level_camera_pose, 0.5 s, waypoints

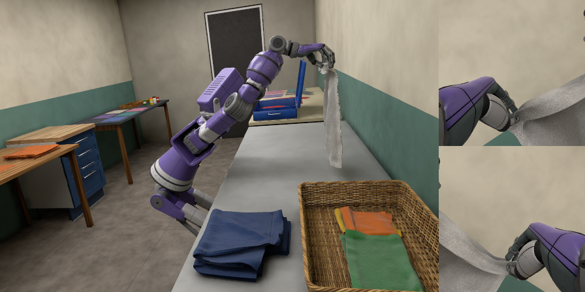R 430 99 1300, 56 82 -9, 81 -57 -17, 3, tips 12 40 123, 22 57 125, 5 60 126, -13 52 122. L 474 97 1512, 55 82 -12, -80 57 18, 0, tips 19 -43 123, 21 -60 126, 4 -55 124, -13 -52 121. Base. Camera 608, -3 28 96, 99 12 0
R607525575556582491581443483003t500500500i500500500m500500500r500500500 L619524628555582488420557518000t500500500i500500500m500500500r500500500 B500500500

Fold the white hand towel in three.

R614530576558581491580442483000t505519492i499487495m500491496 L626529630557581487420558517000t499484493i499516494m500503498
